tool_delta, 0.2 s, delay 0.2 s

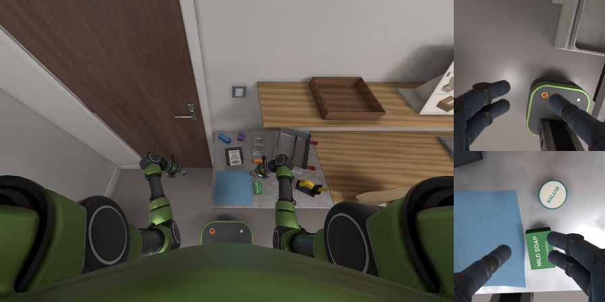R 197 892 335, -6 100 7, 100 6 -2, 39, tips 0 -29 146, 12 27 147, -12 28 147. L -294 869 333, -1 100 7, 100 1 6, 42, tips 0 30 146, 12 -29 147, -12 -29 147. Base. Head 0 60. Camera 1017, 0 87 50, 100 0 0

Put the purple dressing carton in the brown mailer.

R551460499494517509511t500494500i500507500m500506500 L556560501504517478505t500502500i500498500m500497500 B500500500 E499500
